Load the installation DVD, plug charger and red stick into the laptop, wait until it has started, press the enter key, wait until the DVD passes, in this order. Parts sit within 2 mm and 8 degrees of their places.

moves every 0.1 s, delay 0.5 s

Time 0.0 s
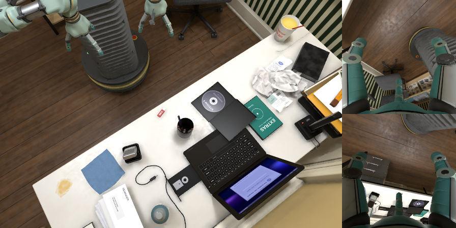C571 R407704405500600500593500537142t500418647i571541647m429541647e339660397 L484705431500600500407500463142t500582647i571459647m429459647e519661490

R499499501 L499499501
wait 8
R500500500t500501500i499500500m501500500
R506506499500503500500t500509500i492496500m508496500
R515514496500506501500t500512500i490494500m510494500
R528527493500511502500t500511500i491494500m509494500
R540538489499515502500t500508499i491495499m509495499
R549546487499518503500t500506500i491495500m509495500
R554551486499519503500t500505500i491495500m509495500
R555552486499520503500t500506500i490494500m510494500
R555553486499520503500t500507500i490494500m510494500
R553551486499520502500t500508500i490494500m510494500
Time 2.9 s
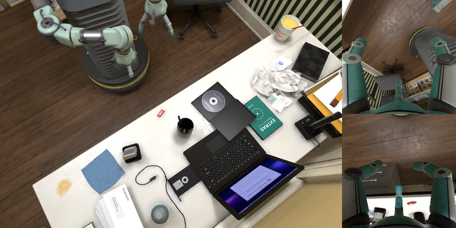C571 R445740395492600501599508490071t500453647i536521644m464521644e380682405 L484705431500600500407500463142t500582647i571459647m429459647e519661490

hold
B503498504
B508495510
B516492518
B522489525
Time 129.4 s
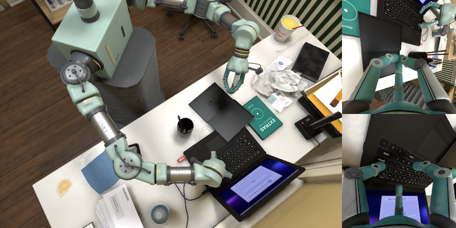C571 R549749275526595517579469553068t500458645i536521644m464521644e463688272 L565720355487572432487431429000t500505647i507495647m493495647e536698451

R499514501
R499512502
R499507502 Lm504502497
R499505502 Li496502498
hold
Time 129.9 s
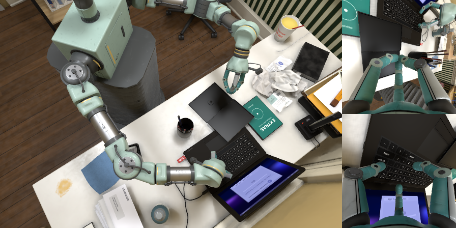C571 R549749275526595517579469553068t500458645i536521644m464521644e463688272 L565720355487572432487431429000t500505647i508495647m493495647e536698451

Rt500499500
R500500502
R500498502
R500492502t500498500
R499486502
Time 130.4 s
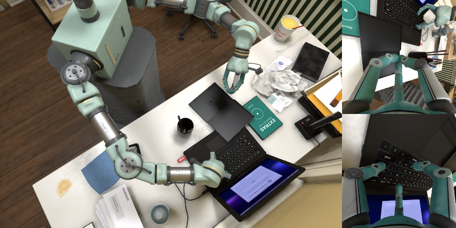C571 R549753275526595517579469553067t500459644i536521644m464521644e463691272 L565720355487572432487431429000t500505646i507495647m493495647e536698451

R498476502
R495467501500500500500
R485461499498500503500
R471459497497500505500t500501500 Lt500498498
R456462495495500508500
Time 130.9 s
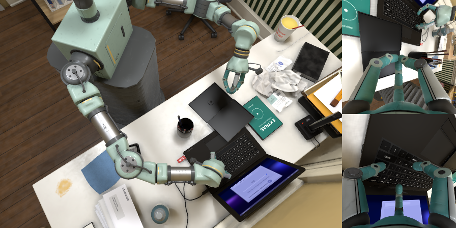C571 R549753275525595517579470553068t500458644i536521644m464521644e463691273 L565720355487572432487431429000t500505646i507495647m493495646e536698451

R444466494493500511500
R437471493492500512500 Lm504502498
R434473493492500513500
R434474493492500513500
R437476493492500513500
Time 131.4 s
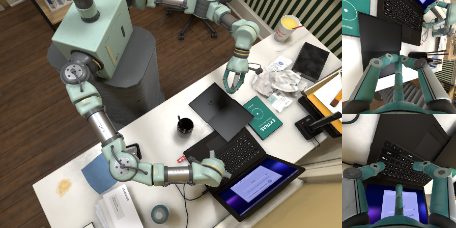C571 R546743274524596516580471553068t500457644i536521644m464521644e461684270 L565720355487572432487431429000t500505646i507495647m493495646e536698451

R447480494494500511500
R459484496495500509500
R475490498 Lt500497499
R487494500
hold
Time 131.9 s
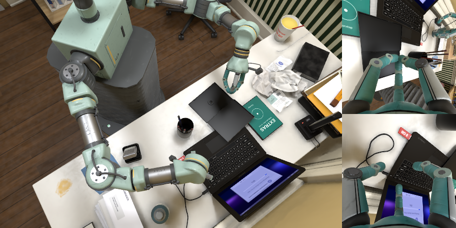C571 R521731270509599505583489555068t500458644i536521644m464521644e447675263 L565720355487572432487431429000t500506646i507495647m493495646e536698451

hold
hold
hold
R499498501
hold
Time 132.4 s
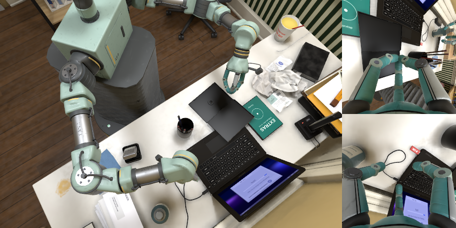C571 R509726268500600500583500556068t500458644i536521644m464521644e438671261 L565720355487572432487431429000t500506646i507495647m493495646e536698451

hold
hold
hold
hold
hold
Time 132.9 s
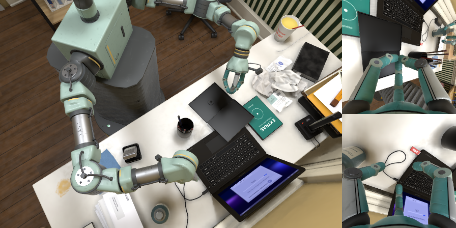C571 R508726268500600500583500556068t500458644i536521644m464521644e438671261 L565720355487572432487431429000t500505646i507495647m493495646e536698451

hold
hold
hold
hold
hold
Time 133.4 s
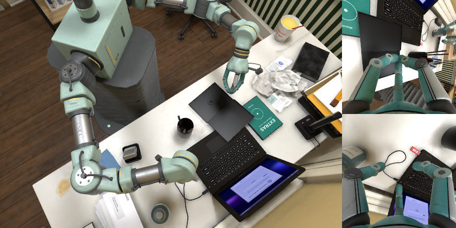C571 R508726268500600500583500556068t500458644i536521644m464521644e438671261 L565720355487572432487431429000t500505646i507495647m493495646e536698451

hold
hold
hold
hold
hold
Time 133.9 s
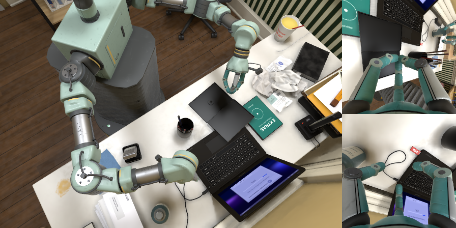C571 R508726268500600500583500556068t500458644i536521644m464521644e438671261 L565720355487572432487431429000t500505646i507495647m493495646e536698451

hold
hold
hold
hold
hold
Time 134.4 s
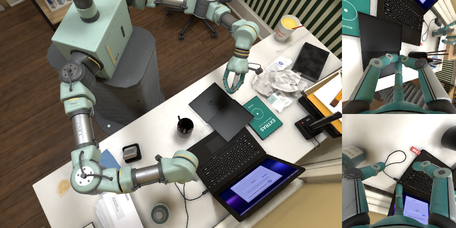C571 R508726268500600500583500556068t500458644i536521644m464521644e438671261 L565720355487572432487431429000t500505646i507495647m493495646e536698451

hold
hold
hold
hold
hold
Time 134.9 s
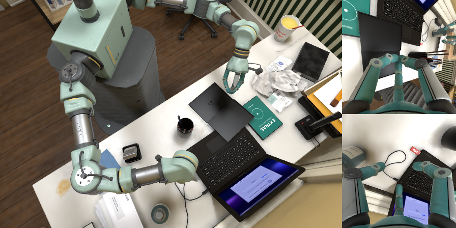C571 R508726268500600500583500556068t500458644i536521644m464521644e438671261 L565720355487572432487431429000t500505646i507495647m493495646e536698451

hold
hold
hold
hold
hold
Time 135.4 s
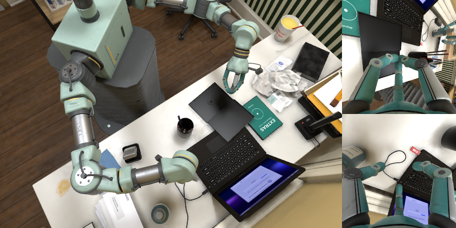C571 R508726268500600500583500556068t500458644i536521644m464521644e438671261 L565720355487572432487431429000t500505646i507495647m493495646e536698451

hold
hold
hold
hold
hold
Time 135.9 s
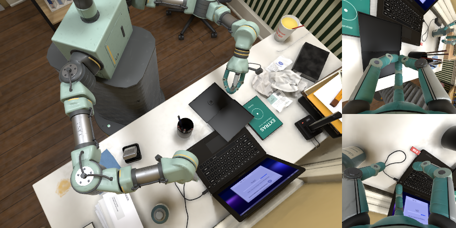C571 R508726268500600500583500556068t500458644i536521644m464521644e438671261 L565720355487572432487431429000t500505646i507495647m493495646e536698451

hold
hold
hold
hold
hold
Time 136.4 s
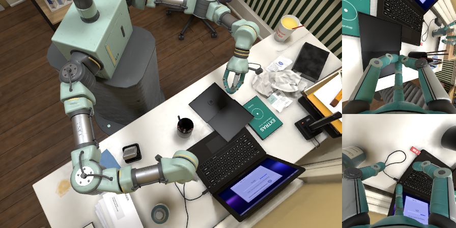C571 R508726268500600500583500556068t500458644i536521644m464521644e438671261 L565720355487572432487431429000t500505646i507495647m493495646e536698451

hold
hold
hold
hold
hold
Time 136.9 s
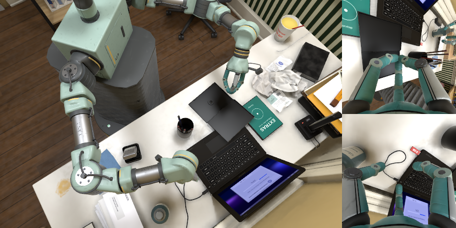C571 R508726268500600500583500556068t500458644i536521644m464521644e438671261 L565720355487572432487431429000t500505646i507495647m493495646e536698451

hold
hold
hold
hold
hold
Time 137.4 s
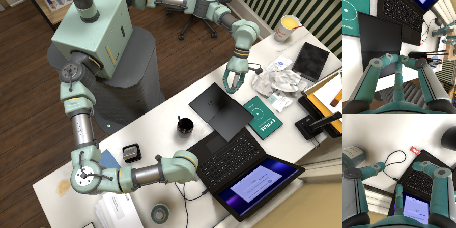C571 R508726268500600500583500556068t500458644i536521644m464521644e438671261 L565720355487572432487431429000t500505646i507495647m493495646e536698451

hold
hold
hold
hold
hold
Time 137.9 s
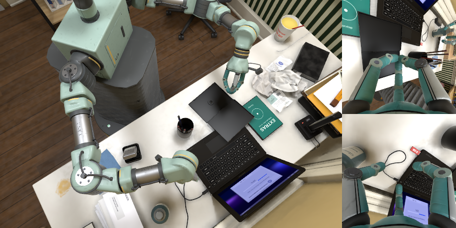C571 R508726268500600500583500556068t500458644i536521644m464521644e438671261 L565720355487572432487431429000t500505646i507495647m493495646e536698451

hold
hold
hold
hold
hold
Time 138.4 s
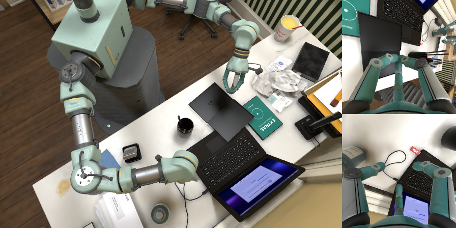C571 R508726268500600500583500556068t500458644i536521644m464521644e438671261 L565720355487572432487431429000t500505646i507495647m493495646e536698451

hold
hold
hold
hold
hold
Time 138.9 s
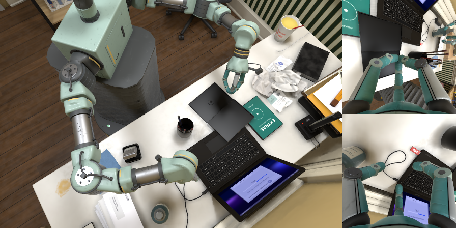C571 R508726268500600500583500556068t500458644i536521644m464521644e438671261 L565720355487572432487431429000t500505646i507495647m493495646e536698451

Lt500498499
hold
hold
hold
hold
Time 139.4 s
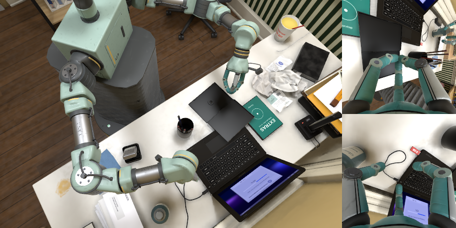C571 R508726268500600500583500556068t500458644i536521644m464521644e438671261 L565720355487572432487431429000t500505646i507495647m493495646e536698451

hold
hold
hold
hold
hold
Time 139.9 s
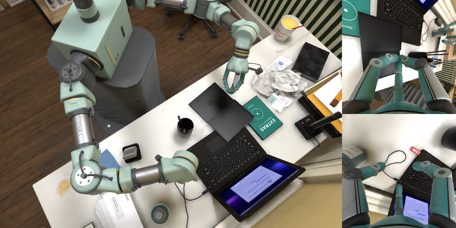C571 R508726268500600500583500556068t500458644i536521644m464521644e438671261 L565720355487572432487431429000t500506646i507495647m493495646e536698451

hold
hold
hold
hold
hold
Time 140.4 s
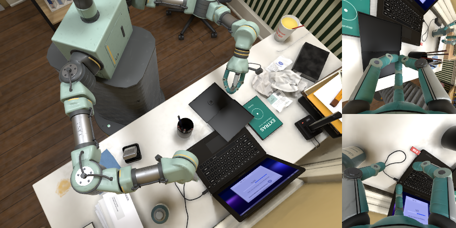C571 R508726268500600500583500556068t500458644i536521644m464521644e438671261 L565720355487572432487431429000t500506646i507495647m493495646e536698451

hold
hold
hold
hold
hold
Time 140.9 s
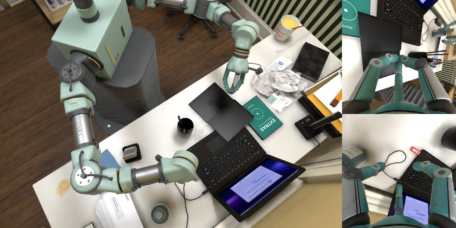C571 R508726268500600500583500556068t500458644i536521644m464521644e438671261 L565720355487572432487431429000t500506646i507495647m493495646e536698451

hold
hold
hold
hold
hold
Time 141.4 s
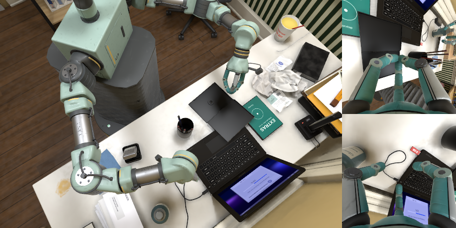C571 R508726268500600500583500556068t500458644i536521644m464521644e438671261 L565720355487572432487431429000t500506646i507495647m493495646e536698451

hold
hold
hold
hold
hold
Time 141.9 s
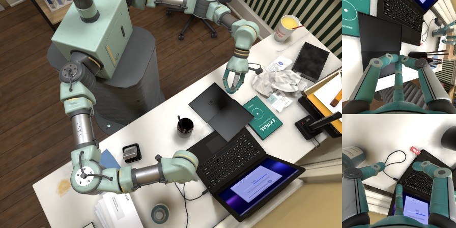C571 R508726268500600500583500556068t500458644i536521644m464521644e438671261 L565720355487572432487431429000t500506646i507495647m493495646e536698451

hold
hold
hold
hold
hold
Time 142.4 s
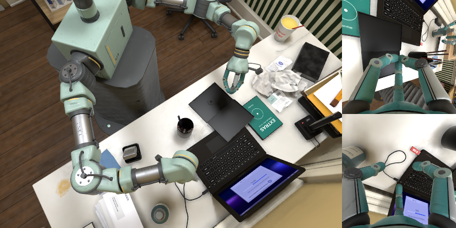C571 R508726268500600500583500556068t500458644i536521644m464521644e438671261 L565720355487572432487431429000t500506646i507495647m493495646e536698451

hold
hold
hold
hold
hold
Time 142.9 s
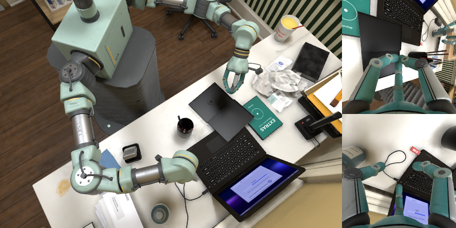C571 R508726268500600500583500556068t500458644i536521644m464521644e438671261 L565720355487572432487431429000t500506646i507495647m493495646e536698451

hold
hold
hold
hold
hold
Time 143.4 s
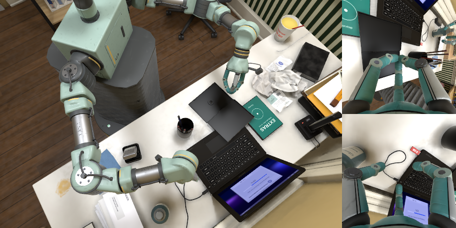C571 R508726268500600500583500556068t500458644i536521644m464521644e438671261 L565720355487572432487431429000t500506646i507495647m493495646e536698451

hold
hold
hold
hold
hold
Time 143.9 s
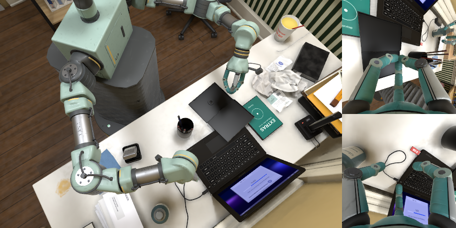C571 R508726268500600500583500556068t500458644i536521644m464521644e438671261 L565720355487572432487431429000t500506646i507495647m493495646e536698451

hold
hold
hold
hold
hold
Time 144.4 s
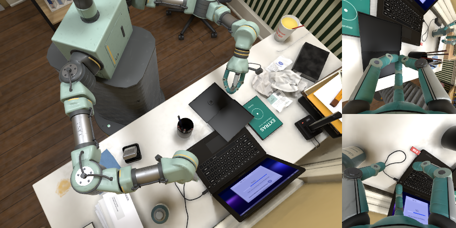C571 R508726268500600500583500556068t500458644i536521644m464521644e438671261 L565720355487572432487431429000t500506646i507495647m493495646e536698451

hold
hold
hold
hold
hold
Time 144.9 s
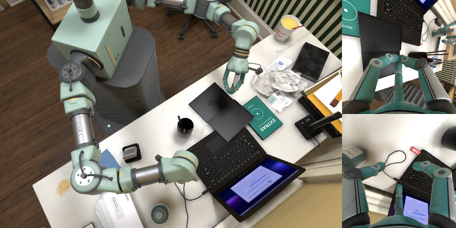C571 R508726268500600500583500556068t500458644i536521644m464521644e438671261 L565720355487572432487431429000t500506646i507495647m493495646e536698451

hold
hold
hold
hold
hold
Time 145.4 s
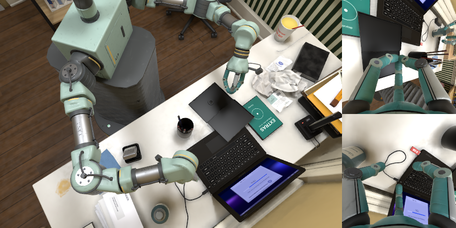C571 R508726268500600500583500556068t500458644i536521644m464521644e438671261 L565720355487572432487431429000t500506646i507495647m493495646e536698451

hold
hold
hold
hold
hold
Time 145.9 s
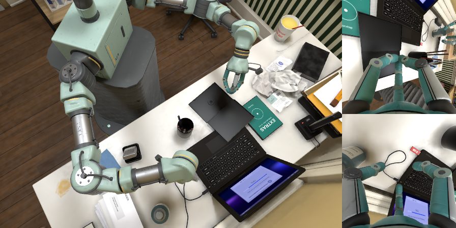C571 R508726268500600500583500556068t500458644i536521644m464521644e438671261 L565720355487572432487431429000t500506646i507495647m493495646e536698451

hold
hold
hold
hold
hold
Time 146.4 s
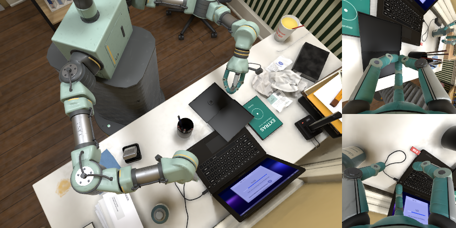C571 R508726268500600500583500556068t500458644i536521644m464521644e438671261 L565720355487572432487431429000t500506646i507495647m493495646e536698451

hold
hold
hold
hold
hold
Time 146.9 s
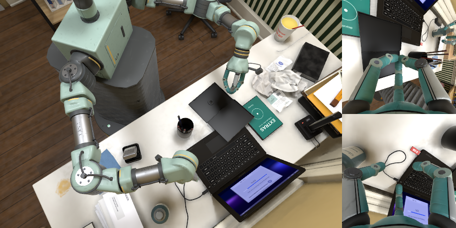C571 R508726268500600500583500556068t500458644i536521644m464521644e438671261 L565720355487572432487431429000t500506646i507495647m493495646e536698451

hold
hold
hold
hold
hold
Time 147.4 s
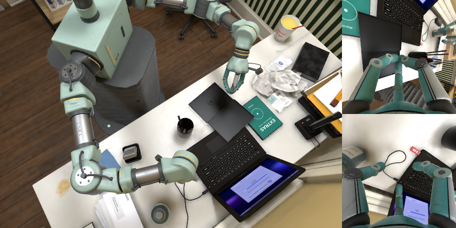C571 R508726268500600500583500556068t500458644i536521644m464521644e438671261 L565720355487572432487431429000t500506646i507495647m493495646e536698451

hold
hold
hold
hold
hold
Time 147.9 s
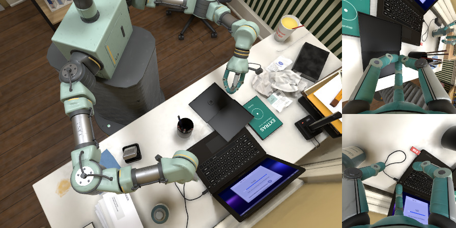C571 R508726268500600500583500556068t500458644i536521644m464521644e438671261 L565720355487572432487431429000t500506646i507495647m493495646e536698451

hold
hold
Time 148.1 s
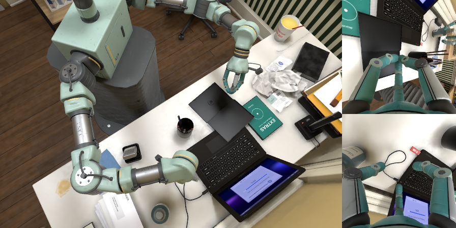C571 R508726268500600500583500556068t500458644i536521644m464521644e438671261 L565720355487572432487431429000t500506646i507495647m493495646e536698451

hold
hold
hold
hold
hold
hold
hold
hold
hold
hold
hold
hold
Lm504503498
hold
hold
hold
hold
hold
hold
Lm504502498
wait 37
done
